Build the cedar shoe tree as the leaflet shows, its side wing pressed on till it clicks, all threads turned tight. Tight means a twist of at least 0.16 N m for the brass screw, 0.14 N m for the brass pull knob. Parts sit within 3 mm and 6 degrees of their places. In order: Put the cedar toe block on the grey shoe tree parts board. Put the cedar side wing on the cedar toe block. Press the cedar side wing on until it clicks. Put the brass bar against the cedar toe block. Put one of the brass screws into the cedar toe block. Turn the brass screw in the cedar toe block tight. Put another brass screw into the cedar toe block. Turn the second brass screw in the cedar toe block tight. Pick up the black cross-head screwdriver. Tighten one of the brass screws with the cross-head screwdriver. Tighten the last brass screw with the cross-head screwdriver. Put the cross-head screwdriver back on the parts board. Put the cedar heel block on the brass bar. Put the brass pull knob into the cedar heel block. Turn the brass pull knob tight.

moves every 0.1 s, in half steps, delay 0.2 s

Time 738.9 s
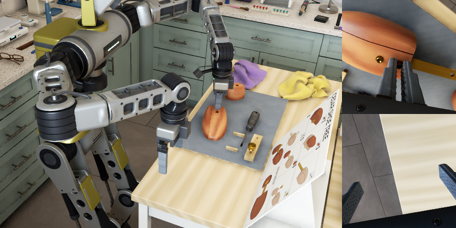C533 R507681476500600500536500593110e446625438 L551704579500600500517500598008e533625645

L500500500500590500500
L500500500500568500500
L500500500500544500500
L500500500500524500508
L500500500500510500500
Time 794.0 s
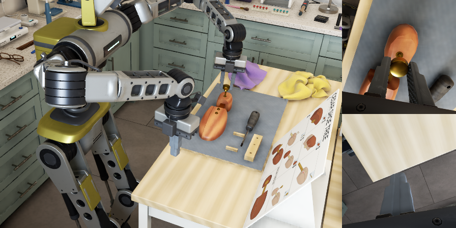C533 R510681482500600500583500444000e450609444 L560695599497600500598503481025e524621658

L500510500e501512502
L500512500e500516504
L500512500e500514504
L500510500e501508502
L500510500e502504499
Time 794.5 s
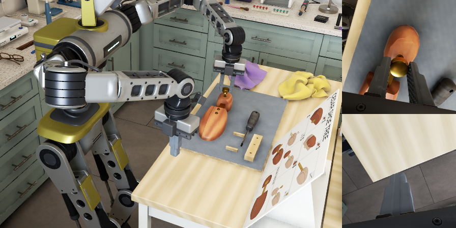C533 R510681482500600500583500444000e450609444 L560698599497600500598503481025e525624658

L500510500e500500500
L500510500
L500504500
hold
hold
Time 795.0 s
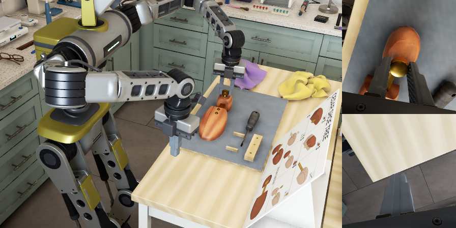C533 R510681482500600500583500444000e450609444 L560700599497600500598503481025e525625658

hold
L500504500500500500510
hold
hold
L500498500
hold
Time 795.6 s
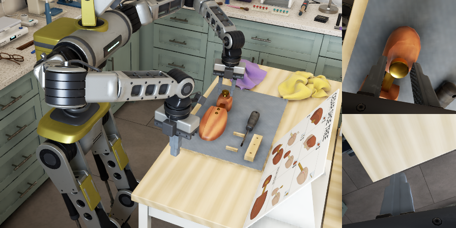C533 R510681482500600500583500444000e450609444 L560701599497600500598503481035e525625658

L500496500500500496500
L500498500501500495486
hold
hold
hold
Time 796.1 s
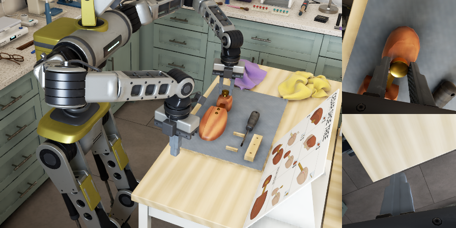C533 R510681482500600500583500444000e450609444 L560701599500600500598500481025e525625658

hold
L500500500500500500496
L500502500
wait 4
L500502500500530500500
L500502500500562500500
L500502500500586500500
L500502500500604500500
L500502500498614501500e500500500
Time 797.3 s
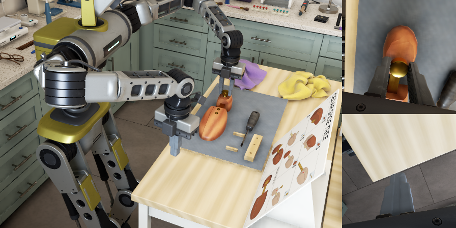C533 R510681482500600500583500444000e450609444 L560701599500600501583501444025e525625659

L500502500498616501500
L500502500500616500505
L500502500499614498500
L500502500499614498500e500502500
L500502500500616500500
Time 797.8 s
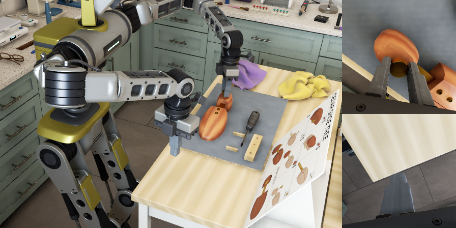C533 R510681482500600500583500444000e450609444 L560701599500600501501501400025e525626659

L500502500500616500500
L500502500498614501500e498500501
L500502500500614500500
L500502500500616500500
L500502500501616502500
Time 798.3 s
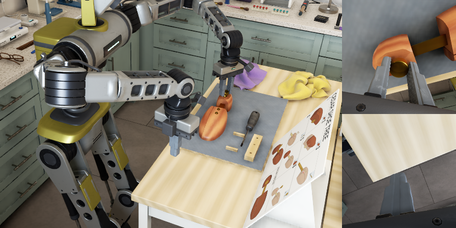C533 R510681482500600500583500444000e450609444 L560701599500600500408500462025e524626659

L500502500501614502500e502496496
L500502500500614500500
L500502500500616500500
L500502500500616500500
L500502500500616500500
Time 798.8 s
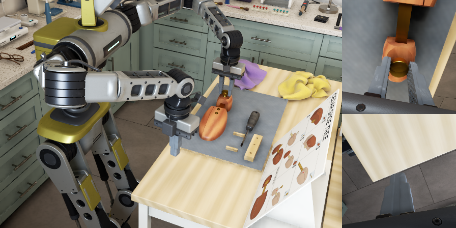C533 R510681482500600500583500444000e450609444 L560701599500600500423500564025e525627659

L500502500500616500500e500500500
L500502500500614500500
L500500500500614500500
L500500500501612502500e500496500
L500500500501594502500
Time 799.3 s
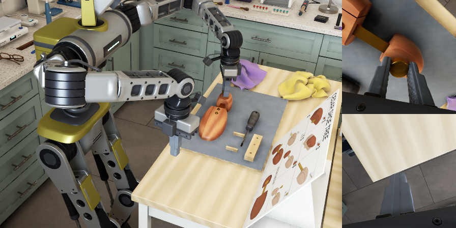C533 R510681482500600500583500444000e450609444 L560701599500600500520500598025e524628660

L500500500500570500500
L500500500500546500500
L500500500500526500510
hold
L500500500500502500500
